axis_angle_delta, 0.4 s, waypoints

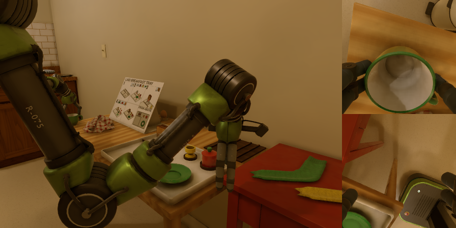R 462 -419 912, 0 0 -100, -89 -46 0, 106, tips 0 -62 145, 12 61 147, -12 61 146. L 579 722 811, 0 0 -100, 100 9 0, 71, tips 0 46 145, 12 -41 146, -12 -41 147. Base. Camera -1 -675 1201, 70 66 -27, 68 -73 -2

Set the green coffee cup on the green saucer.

right position: 0.0 0.0 0.0; rotation: 1.00 0.06 -0.02 0.1; gripper: 10.6; thumb: 0.0 -0.1 0.0; index: 0.0 0.0 0.0; middle: 0.0 0.0 0.0
left position: -0.4 -2.1 2.6; rotation: -0.07 0.05 -1.00 1.6; gripper: 5.3; thumb: 0.0 -1.4 -0.1; index: 0.0 0.9 -0.1; middle: 0.0 0.8 -0.1
base: 0.0 0.0 0.0
